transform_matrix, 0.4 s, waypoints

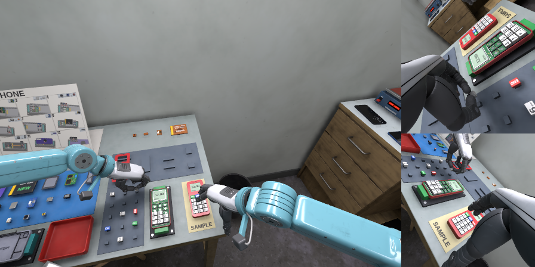R 348 51 908, -11 14 -98, 57 82 6, 96, tips 15 -12 123, 21 106 124, 4 106 125. L 386 322 854, 0 2 -100, -60 80 2, 0, tips 18 -34 107, 19 -56 108, 6 -43 67. Base. Camera 119 22 1454, 68 19 -71, 27 -96 0
right matrix: -0.811 0.574 -0.110 0.348 0.559 0.817 0.144 0.051 0.172 0.055 -0.983 0.908; gripper: 0.096; thumb: 0.015 -0.012 0.123; index: 0.021 0.106 0.124; middle: 0.004 0.106 0.125
left matrix: -0.800 -0.600 0.000 0.386 -0.600 0.800 0.019 0.322 -0.011 0.015 -1.000 0.854; gripper: 0.000; thumb: 0.018 -0.034 0.107; index: 0.019 -0.056 0.108; middle: 0.006 -0.043 0.067
base: 0.000 0.000 0.000

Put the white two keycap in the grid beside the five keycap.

right matrix: -0.811 0.574 -0.110 0.348 0.559 0.817 0.144 0.051 0.172 0.055 -0.984 0.908
left matrix: -0.580 -0.814 -0.019 0.376 -0.814 0.579 0.049 0.301 -0.029 0.044 -0.999 0.867; thumb: 0.019 -0.040 0.104; index: 0.019 -0.050 0.105; middle: 0.006 -0.043 0.064
